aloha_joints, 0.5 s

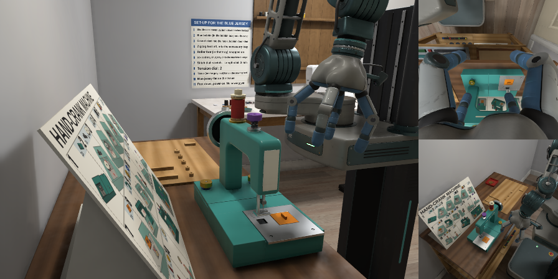R joints 23 -120 8 116 21 55 33, 259 261 163, 21 0 -98, 69 71 15, 119, tips 0 -69 157, 70 0 158, 0 69 158, -70 0 157. Torso joints 581. Base. Camera 657 812 324, -26 -93 -26, -96 27 0
[0.409, -2.086, 0.143, 2.024, 0.370, 0.963, 0.579, 0.74, 0.000, -0.069, 0.157, 0.070, 0.000, 0.158, 0.000, 0.069, 0.158, -0.070, 0.000, 0.157, 0.581, 0.000, 0.000, 0.000]

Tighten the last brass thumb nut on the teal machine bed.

done
